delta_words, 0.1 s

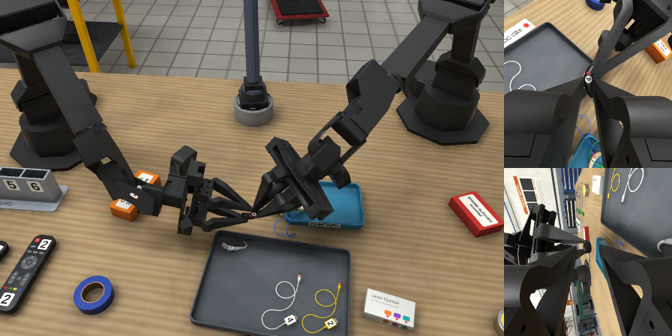R -20 531 430, 97 23 -8, -23 97 -3, 26. L 9 527 428, -65 74 -16, -43 -19 88, 9. Camera 633, -1 71 71, 100 1 0

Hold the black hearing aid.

R down 1 near 1 tipaway 0 L tipaway 0 close 5
